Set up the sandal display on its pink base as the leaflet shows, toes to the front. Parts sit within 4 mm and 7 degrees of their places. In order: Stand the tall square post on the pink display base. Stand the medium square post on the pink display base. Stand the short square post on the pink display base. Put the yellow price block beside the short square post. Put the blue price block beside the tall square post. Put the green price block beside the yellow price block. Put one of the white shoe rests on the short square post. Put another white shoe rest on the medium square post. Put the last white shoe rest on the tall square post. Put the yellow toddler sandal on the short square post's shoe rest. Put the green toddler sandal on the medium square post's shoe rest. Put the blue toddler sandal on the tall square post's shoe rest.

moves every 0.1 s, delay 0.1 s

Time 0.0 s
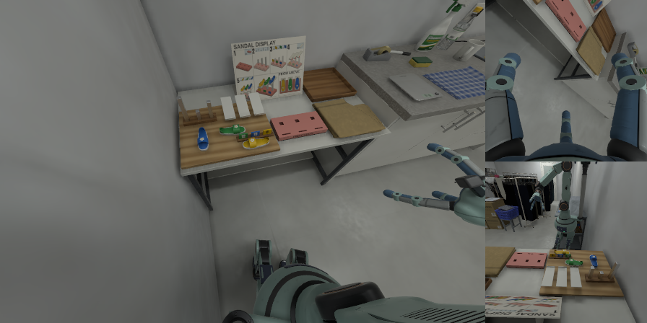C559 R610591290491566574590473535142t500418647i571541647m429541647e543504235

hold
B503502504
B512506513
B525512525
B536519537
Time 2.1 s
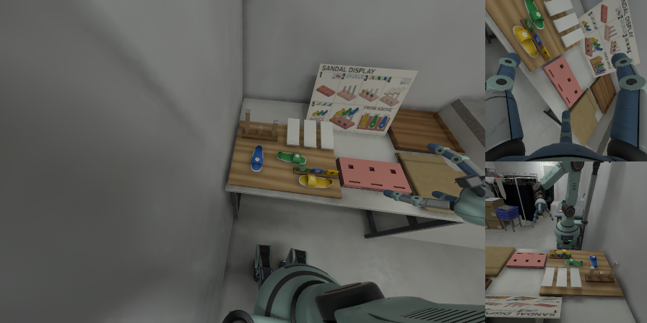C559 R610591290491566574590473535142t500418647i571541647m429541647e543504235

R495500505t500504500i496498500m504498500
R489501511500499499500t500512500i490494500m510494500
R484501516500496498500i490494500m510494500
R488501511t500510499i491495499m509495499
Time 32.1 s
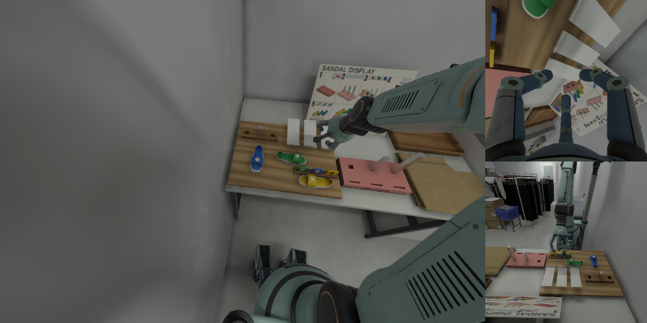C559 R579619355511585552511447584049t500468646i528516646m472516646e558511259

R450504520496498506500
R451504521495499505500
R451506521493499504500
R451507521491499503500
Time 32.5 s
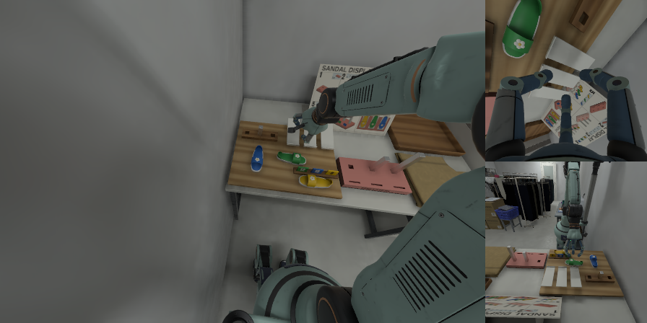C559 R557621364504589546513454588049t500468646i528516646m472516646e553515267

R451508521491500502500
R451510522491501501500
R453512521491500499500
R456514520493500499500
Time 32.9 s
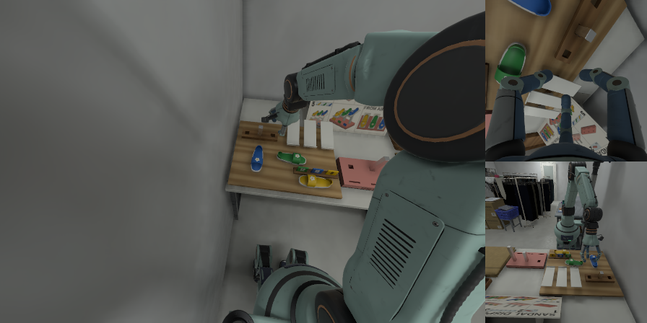C559 R536625373503594533515467593049t500468646i528516646m472516646e545524281

R464516518496500499500
R474518514498500500500
R486517509
R497513505
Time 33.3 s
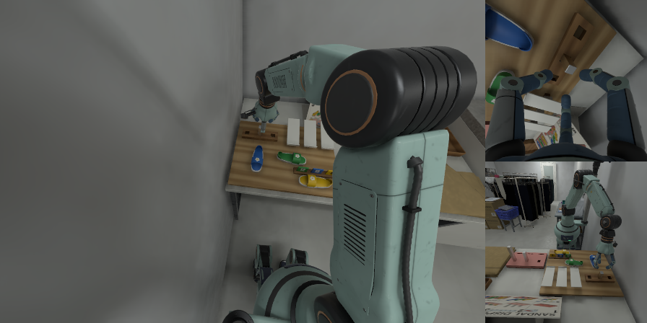C559 R522632380504596527515473595049t500468646i528516646m472516646e539533290

R501507502
hold
hold
R500500500
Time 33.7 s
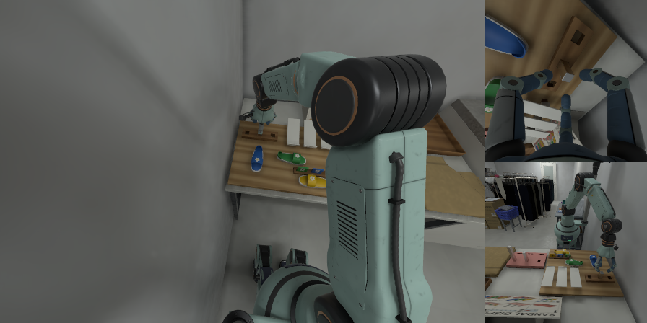C559 R521635381504596527514473595049t500468646i528516646m472516646e539534291

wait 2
R500506501t500511500i490495500m509495500
R500512502
R501518504t500512500i490495500m510495500
R501520505t500507500i491495500m510494500
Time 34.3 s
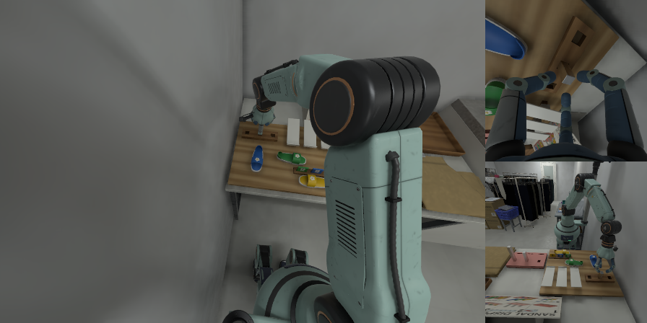C559 R521639381504596527514473595032t500477646i521512646m479512646e539536293

R501518504500499500500i496498500m504498500
R501513503t500504500i496497500m504498500
R501508502t500502499i497498498m503499498
R500503501t500504498i492496496m507496496
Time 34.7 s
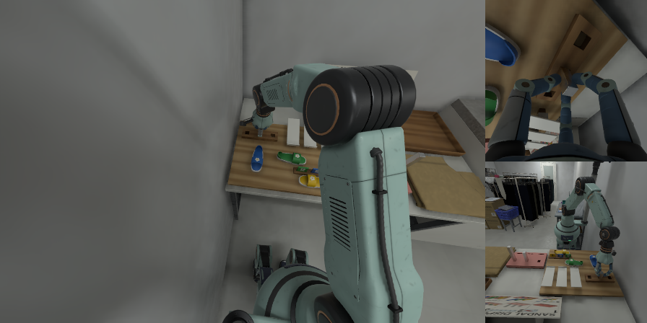C559 R522646383504596527513473595020t500484646i517509647m483509647e538540296

Rt500506496i489495494m510494494
Rt500506497m510495495
hold
Rm510497496
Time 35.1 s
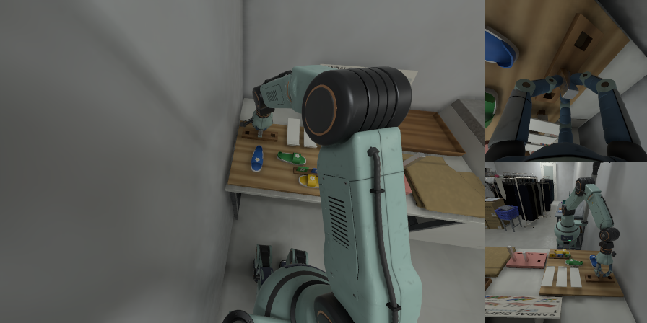C559 R522646383504596527514473595017t500485645i515507646m484507645e538540296

hold
hold
Rt500504498
R500499500
R500496500
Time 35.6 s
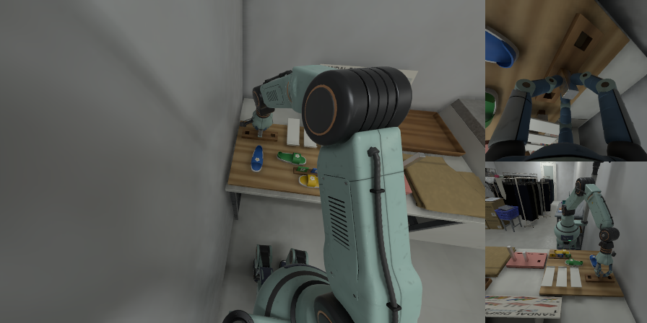C559 R522646383504596527514473595017t500485645i515507646m484508646e538540295

R500493500
R500488500
R500484500
R500486500
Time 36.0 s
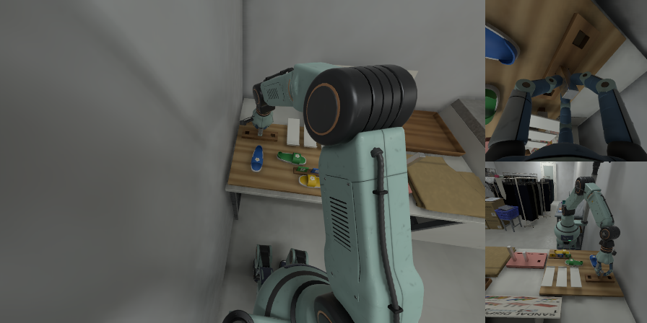C559 R522642383504596527514473595017t500485645i516507646m484508646e539538294

R500491500m511497495
R500496500
hold
R500500500
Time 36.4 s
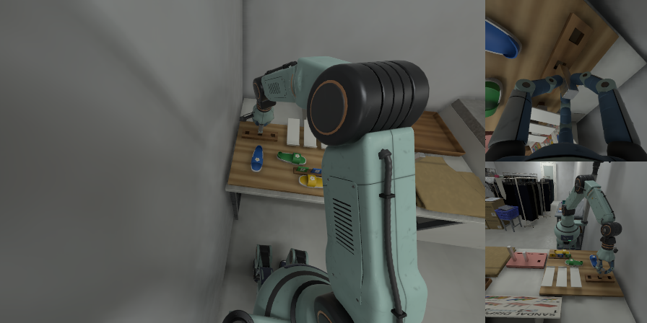C559 R522638383504596527514473595017t500485645i516507646m484508645e539537293

hold
R501499500
R504495498
R509490495
R521487490
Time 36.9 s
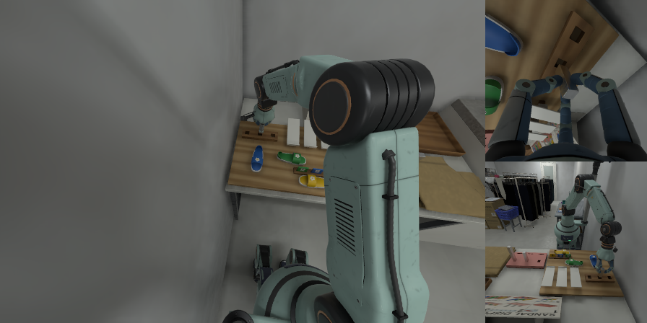C559 R524636382504596527513473595017t500485645i516507646m484508645e540535292

R534486485
R544489480
R549491477
R549493477i489497495
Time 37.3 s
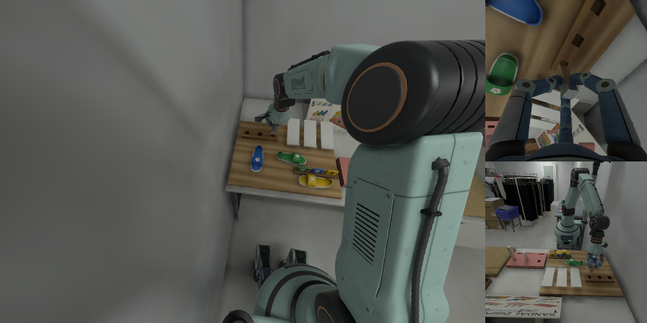C559 R541631374503596527513472595017t500485645i516507646m484508645e548526284

R550494477
R550496477500500499500
R550497477
R550498476
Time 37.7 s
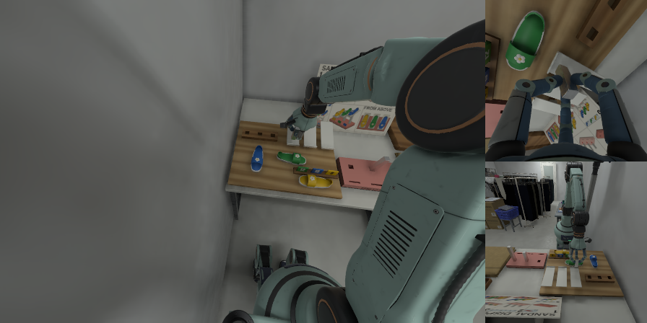C559 R563630363504596528513472595017t500485645i516507646m484508645e556520276

R550499476
R549500477
R549501478
R550503477
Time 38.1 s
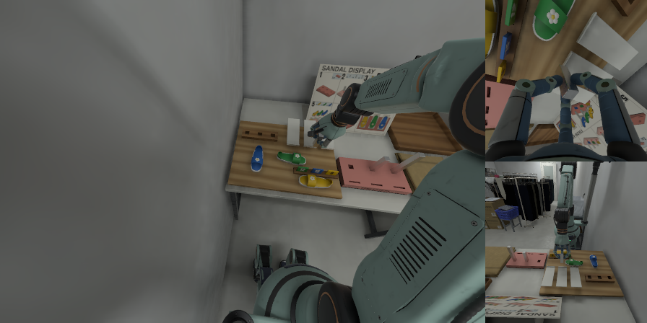C559 R585630353503596528513472595017t500485645i516507646m484508645e563517270

R550503477
R549504476
R549506477
R547509478
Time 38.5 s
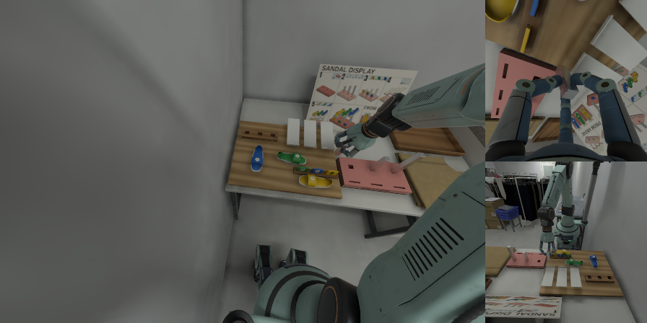C559 R607632343503596528513472595017t500485645i516507646m484508645e571517268

R542512480
R530514486
R516516492m511498495
R506515497
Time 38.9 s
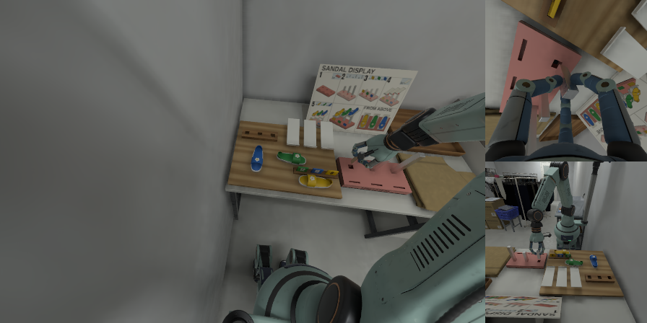C559 R620638336503596527513472595017t500485645i516507646m484508645e578520269

R502512499
R500506500
R499502500501500500500i489497495
hold
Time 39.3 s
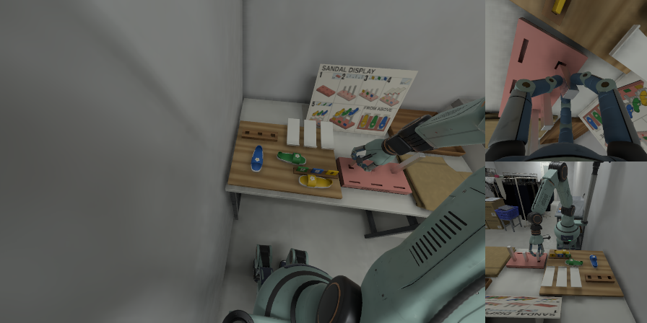C559 R621641336504596528513472595017t500485645i516507646m485508645e579521271

hold
hold
R501503501
R501506501m511497496
R501508501
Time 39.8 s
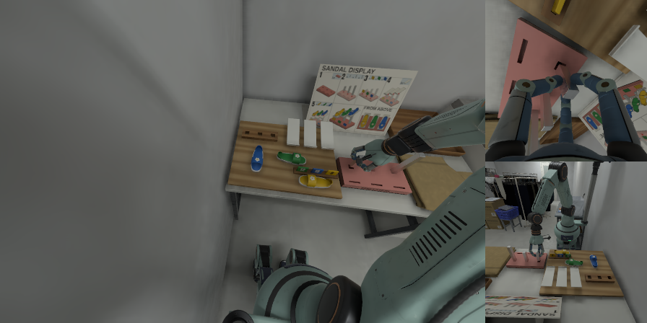C559 R621642337504596528513472595017t500485645i516507646m485508645e580522272

R500508500
R500507500m511497495
R500508500
R500511500
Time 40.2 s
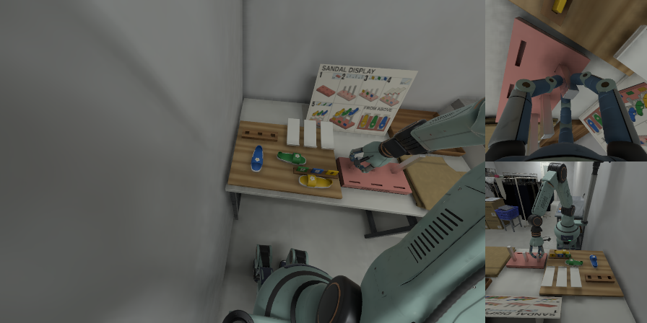C559 R621645337504596528513472595017t500486645i516507646m485508646e581524273

R499512499i488498495
R499510499
R500508500t500503499
Ri489497495
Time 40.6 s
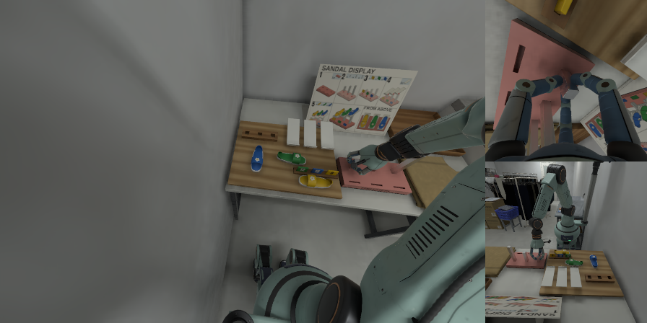C559 R621650337504596528513472595017t500486645i515508646m484508646e582526275

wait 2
R500502500i491498496m509498496
Rt500501500i497499499m503499499
Rt500499500i501500500m499500500
R500501500t500496500i503501500m497501500
Rt500494500i504503500m496503500
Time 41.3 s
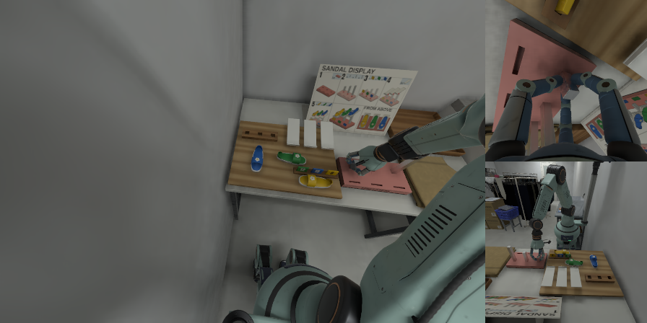C559 R621651337504596528513472595019t500485645i517508646m483509646e582526275

R500499500t500488501i509506500m491506500
R500496500i507505501m493505501
R500492499t500493501
R500486498t500497501
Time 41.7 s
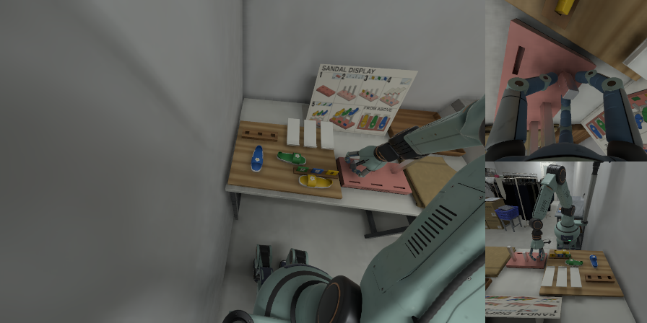C559 R621650336504596528513472595039t500473646i524513646m476514646e582525274

R500481498
R500483498t500499500
R500489498i500501500
R500495500
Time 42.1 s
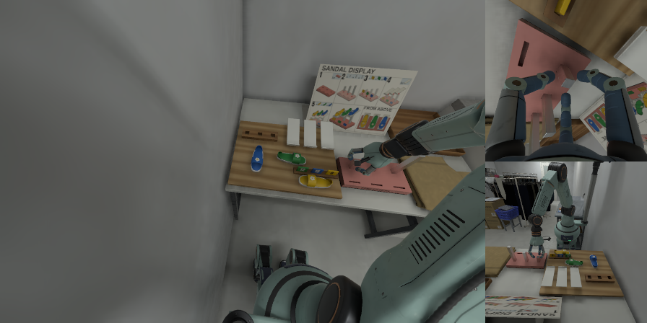C559 R621643335504596528513472595042t500471646i525514647m475514647e579522271

hold
hold
hold
R496496498t500504500i496497500m504498500
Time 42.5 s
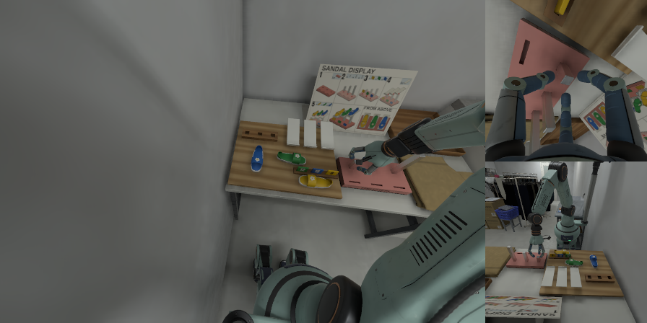C559 R621642335504596528513472595042t500471646i525515647m475514647e579522271

R491493497500500499500
R480491494502501495500t500504500i496497500m504498500
R470492491502502493500t500504500i496498500m504498500
R466494491499501495500t500505498i493496497m507496497
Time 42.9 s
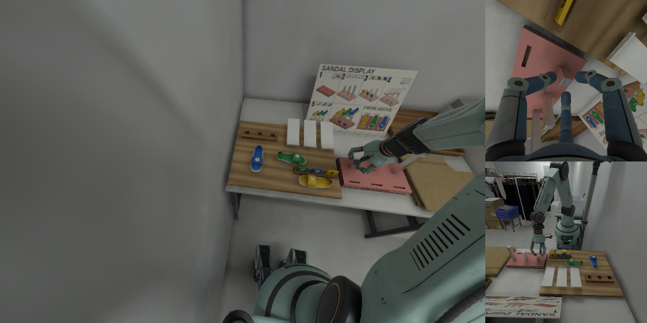C559 R615639333508595530513469594033t500476646i521512647m479512647e572517266

R469497493494500500500t500502500i498499500m502499500
R475500496490500504500t500505498i492496497m508496497
R480501497487500506500t500500501i502501501m499501501
R484502498486500507500t500503499i495497498m504497498
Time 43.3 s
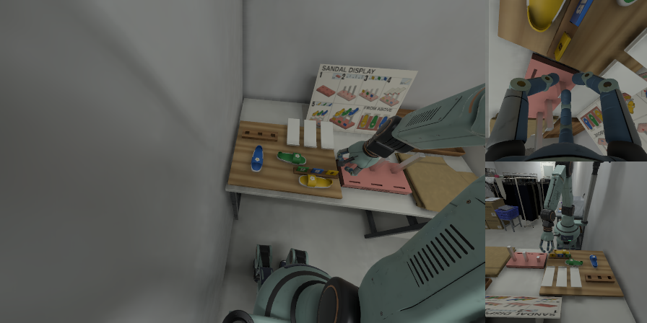C559 R602638330508598520513479597021t500480645i515509645m485509645e568516266

R486503498486500506500t500498502i504502502m496502502
R489505498489500504500
R491508498493500503500t500498501
R495510499
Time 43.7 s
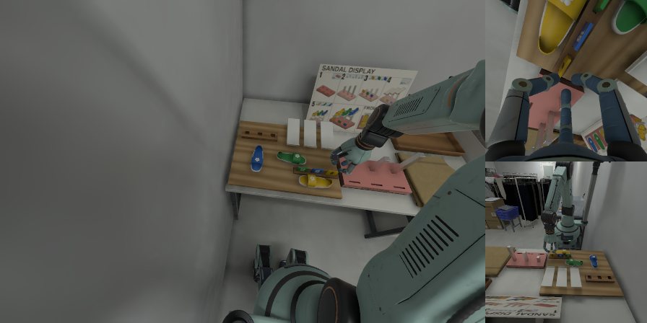C559 R597640329501600502514498599025t500479647i517510646m482510646e569519271

R498510500
R500506500500500500500
hold
hold
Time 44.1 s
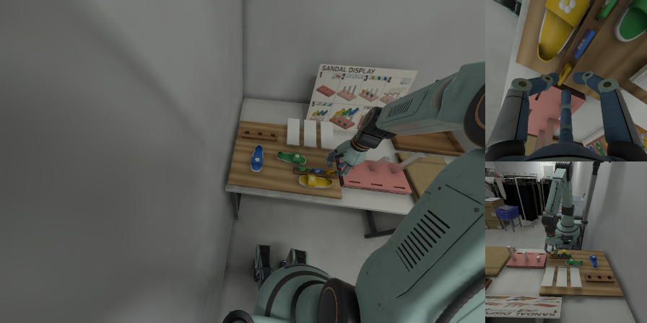C559 R596643329500600500514500599027t500479646i518510647m481511647e569520273

R500500500
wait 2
R500504500
R500508500
R500513501
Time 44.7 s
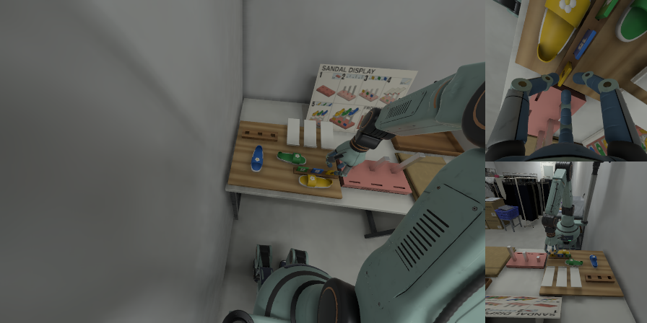C559 R596645329500600500514500599027t500479646i518510647m481511647e570521274

R500516501
R500513500
R500509500
R500505500
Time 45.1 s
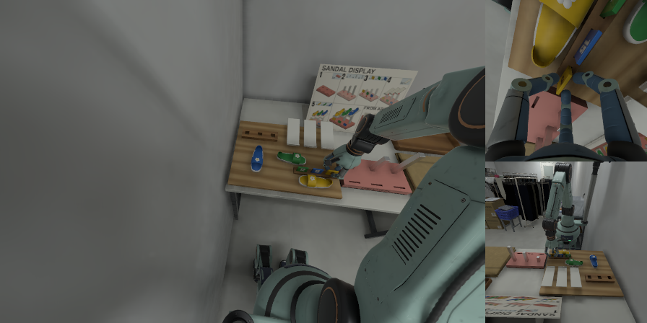C559 R596651329500600500514500599027t500479646i518510647m481511647e571523277

hold
hold
Rt500505500i495497500m504498500
hold
Rt500505500i495497500m505497500
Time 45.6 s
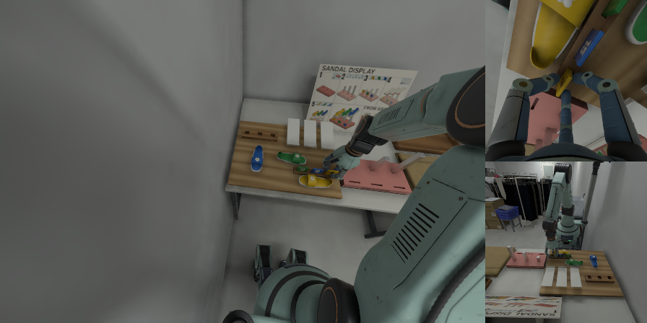C559 R596651329500600500514500599020t500482646i515509647m484509647e571524277

Rt500505500i495497500m505497500
Rt500505500i495497500m505497500
Rt500505500i495497500m505497500
Rt500502499i496498498m504498498
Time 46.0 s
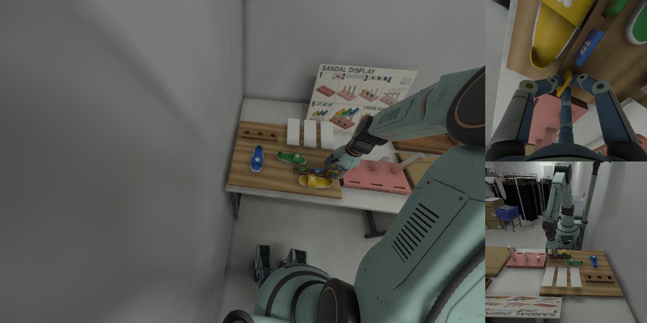C559 R596651329500600500514500599010t500487647i511506648m489507647e571524277

Rt500507496i490494493m510494494
R500499500t500513493i485490489m515491490
R500494500t500514492m512491491
R500489500t500514492i488490491
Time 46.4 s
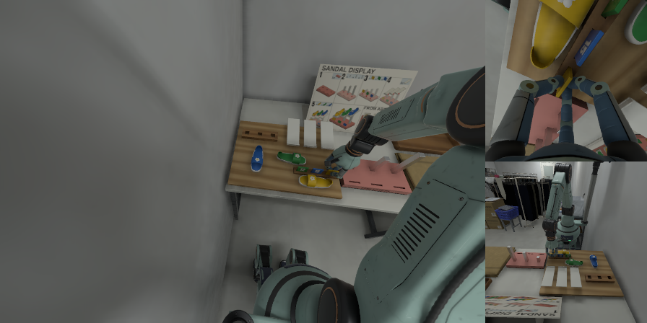C559 R596650329500600500514500599003t500488646i506505645m494505644e571523277

R500487500m510491492
R500488500i489489491
R500492500t500514492
Rm509490493
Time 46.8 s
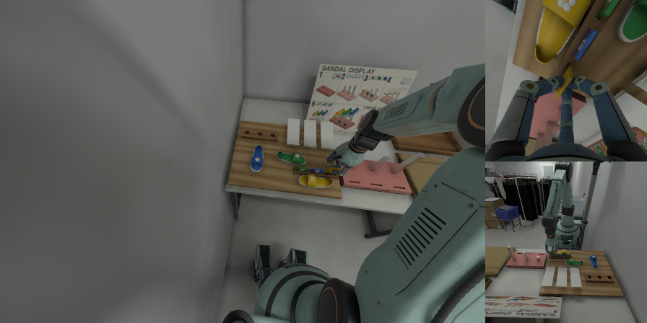C559 R596645329500600500514500599002t500488646i506505644m494505644e570521274

hold
Ri490488492
R501499500t500513493i486491490m513491491
R505496498
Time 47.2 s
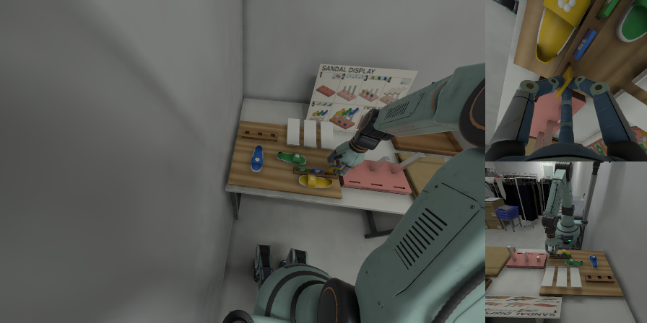C559 R596645329500600500514500599002t500488646i506505644m494505644e570521274

R510492496499499500500
R523491491498500500500
R535492487
R541497484498500500500
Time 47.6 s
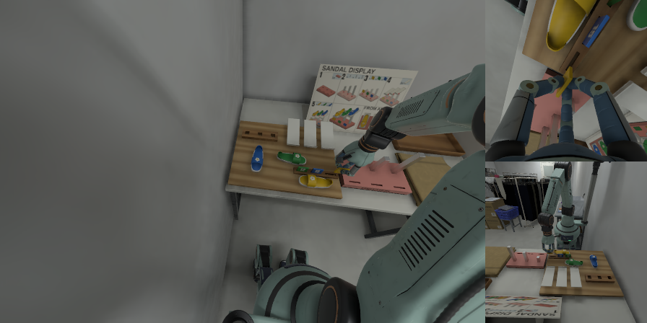C559 R605641325500600499514501599002t500488646i506505644m494505644e573520272

R541502484497500500500
R529507489
R516511494
R506512497
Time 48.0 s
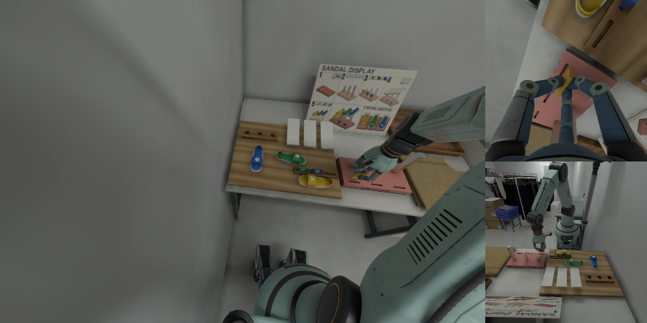C559 R618644320499600496514504599002t500488646i505505644m494505644e579523273

R501511499
R500507500
hold
hold
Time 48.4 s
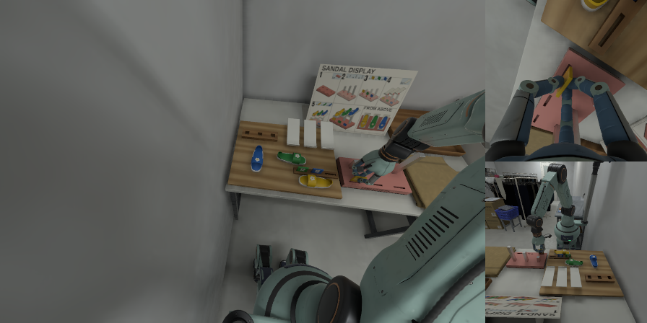C559 R619647320500600496514504599002t500488646i505505644m494505644e581524274

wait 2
R500502500499500499500
R500503499
R500504500
R500505500
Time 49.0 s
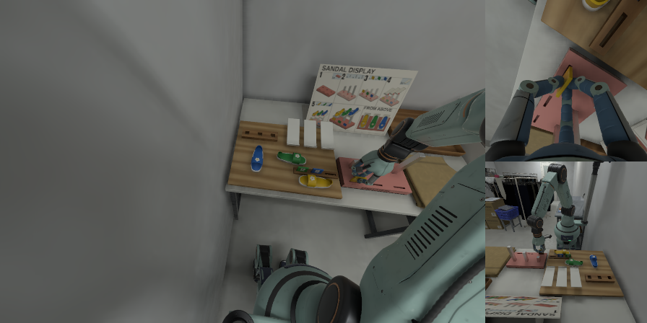C559 R619648319501600495514505599002t500488646i505505644m494505644e581525275

R500506500
R500507500
R500507500
R500507500
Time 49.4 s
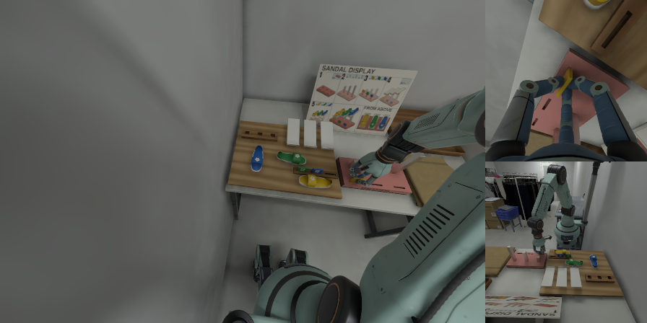C559 R619651320501600495514505599002t500488646i505505644m494505644e582526276

hold
R500502500
Ri487490491
R500500499
